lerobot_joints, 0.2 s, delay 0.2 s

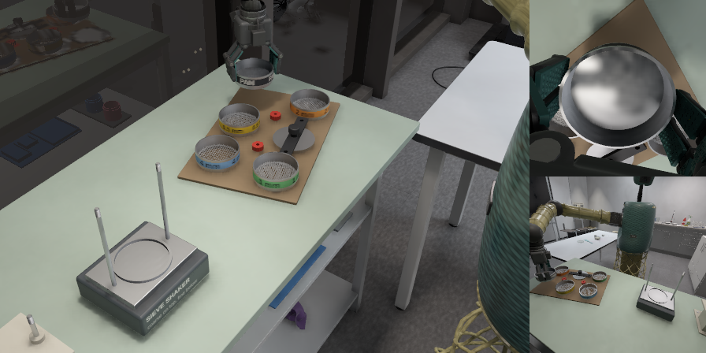R joints 107 58 65 91 99 80 -100, 792 -435 107, 0 0 -100, -75 -66 0, 101. Torso joints 602. Base. Camera 274 795 860, 28 -72 -64, -93 -37 1
{"j1.pos": 106.6, "j2.pos": 57.7, "j3.pos": 65.2, "j4.pos": 91.0, "j5.pos": 99.0, "j6.pos": 79.5, "j7.pos": -100.5, "grip.pos": 90, "t1.pos": 601.6, "forward.pos": 0.0, "left.pos": 0.0, "turn_left.pos": 0.0}

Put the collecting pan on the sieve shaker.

{"j1.pos": 109.6, "j2.pos": 52.9, "j3.pos": 66.3, "j4.pos": 95.2, "j5.pos": 101.4, "j6.pos": 81.6, "j7.pos": -92.0, "grip.pos": 83, "t1.pos": 601.5, "forward.pos": 0.2, "left.pos": 0.0, "turn_left.pos": 0.0}
